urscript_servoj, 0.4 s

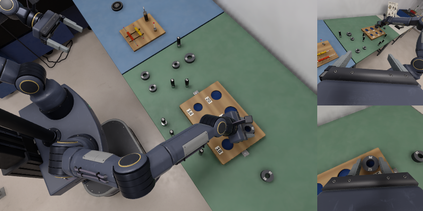R joints 35 49 27 73 93 -28 58, 694 -459 60, 66 -27 -70, -38 -92 0, 52. L joints -12 -33 -12 129 30 51 123, 308 153 311, 53 -69 -49, -70 -68 22, 110. Torso joints 496. Base. Camera 364 -525 925, 10 38 -92, 83 -53 -13
servoj([0.6182, 0.8466, 0.4752, 1.2665, 1.6256, -0.4803, 1.0060]) # right
rq_move(135) # right
servoj([-0.2037, -0.5810, -0.2040, 2.2571, 0.5153, 0.8949, 2.1462]) # left
rq_move(0) # left
set_torso([0.496])
set_base([0.000, 0.000, 0.0000])

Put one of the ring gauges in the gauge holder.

servoj([0.6125, 0.8734, 0.4457, 1.2583, 1.5668, -0.4488, 1.0628]) # right
rq_move(157) # right
